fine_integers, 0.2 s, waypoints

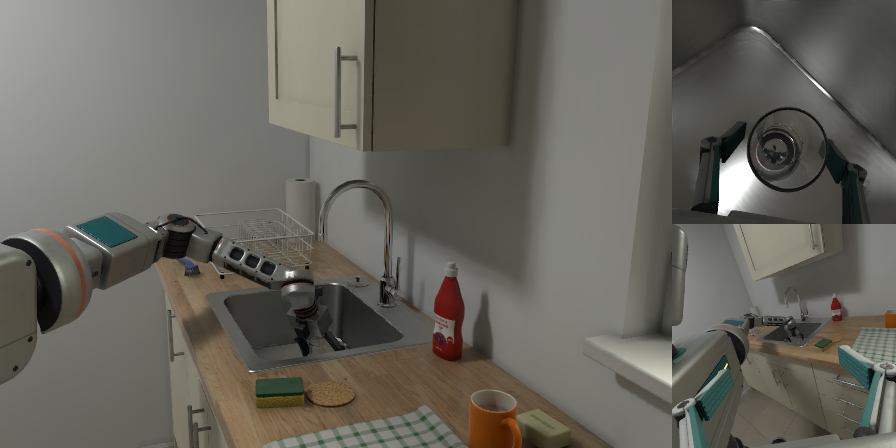R 336 -106 1219, 5 99 -15, 100 -6 -7, 144. L 429 861 784, 8 43 -90, 98 -17 0, 109. Camera 1118 -639 1562, -39 89 -24, 92 40 0
33597,-10632,121900,-13963,-12368,-11128,14389,42896,86080,78445,-21528,-18100,-4968,10905

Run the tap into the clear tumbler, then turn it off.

33609,-10615,121895,-13965,-12367,-11127,14393,42973,85354,80045,-21530,-18101,-4959,10902
